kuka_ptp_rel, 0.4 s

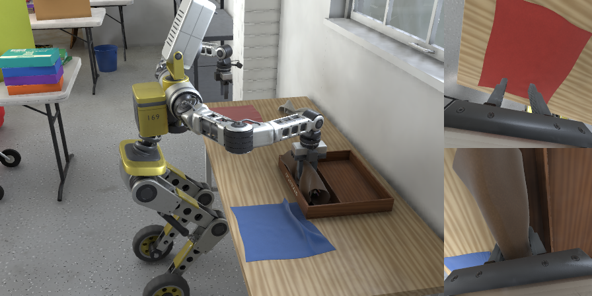R joints 120 78 -121 98 -84 87 -64, 403 -436 64, -1 0 -100, 99 -14 -1, 37. L joints 124 73 -113 128 103 -92 53, 327 284 112, 0 0 -100, 0 -100 0, 44. Torso joints 220. Base. Camera -268 -1612 866, 26 85 -47, 96 -30 0

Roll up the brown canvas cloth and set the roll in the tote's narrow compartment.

R: PTP_REL {A1 -1.90, A2 -1.65, A3 -0.59, A4 -2.04, A5 1.21, A6 -0.16, A7 -0.68}
R: GRIP(27.6)
L: PTP_REL {A1 -0.01, A2 -0.13, A3 0.01, A4 -0.05, A5 0.03, A6 0.01, A7 0.07}
